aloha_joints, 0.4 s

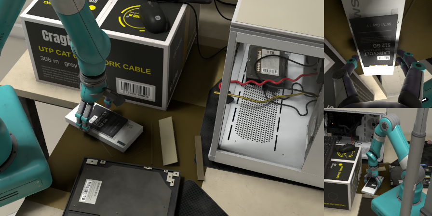R joints -10 31 133 0 20 152, 337 54 31, -2 2 -100, -88 -48 1, 80, tips 0 -48 122, 10 45 123, -10 46 124. Torso joints 451. Camera 108 -675 846, 34 60 -72, 88 -48 2
[-0.172, 0.540, 2.320, 0.000, 0.348, 2.646, 0.75, 0.000, -0.048, 0.122, 0.010, 0.045, 0.123, -0.010, 0.046, 0.124, 0.451]

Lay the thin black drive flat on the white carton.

[-0.169, 0.449, 2.319, -0.043, 0.453, 2.634, 0.86, 0.000, -0.053, 0.122, 0.010, 0.053, 0.123, -0.010, 0.052, 0.123, 0.451]
